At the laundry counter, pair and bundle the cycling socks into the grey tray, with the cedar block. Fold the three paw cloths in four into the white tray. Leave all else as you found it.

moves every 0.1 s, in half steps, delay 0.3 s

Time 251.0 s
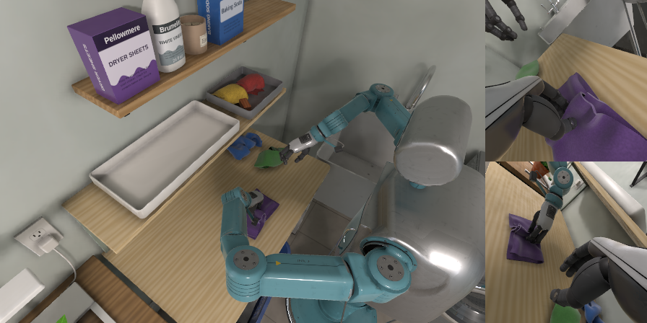C548 R553696422483598505405484475035t515522624i521572626m504572626e640656473 L517730383500600500441500419006t516461622i521439625m504440624e507656299

Li499516494m500507498
L500506497t502480492
hold
Li499516494m500507497
Lt502479491i499517494
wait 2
L498498499t502478491i499517493
L500496497500498500500m501507497
L500488497
L498476499500498503500i500517493m500508497
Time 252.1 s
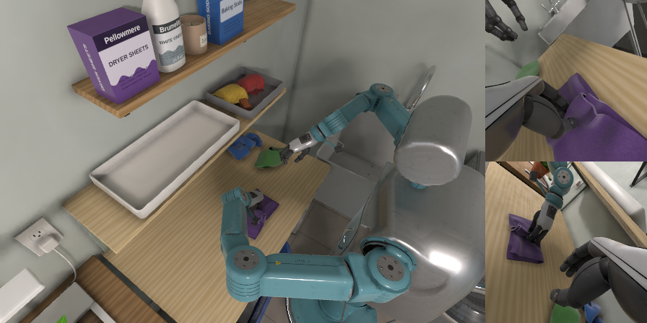C548 R553696422483598505405484475035t515522624i521572626m504572626e640656473 L517729383500600500441500419005t516461623i521441625m504441625e507656299

L500466500500498503500m500508497
L500464500502496501500i500517493
L500462500502496501500
L500460500502496501500t502478490
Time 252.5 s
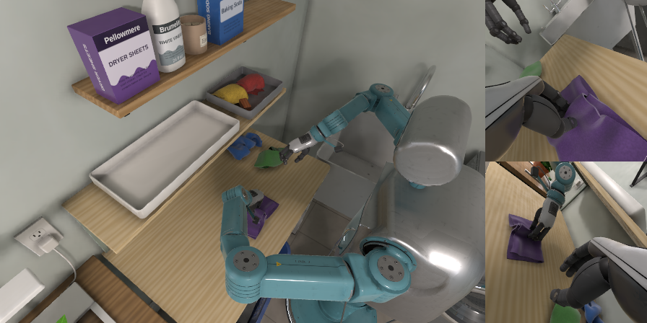C548 R553696422483598505405484475035t515522624i521572626m504572626e640656473 L517726383499600500443500418004t516460623i520441625m504442625e507655298

L501460498502496501500i499517493e502470491
L500460500
L502460501500498503500
L500460500500496503500
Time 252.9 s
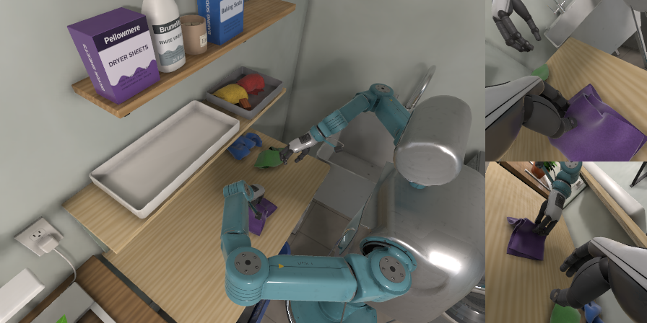C548 R553696422483598505405484475035t515522624i521572626m504572626e640656473 L517717383498600502445500416004t516460623i521441625m504442625e507650295

L500462500502492501500
L500460500503486500500
L500460500503480500500
L500460500504478498500
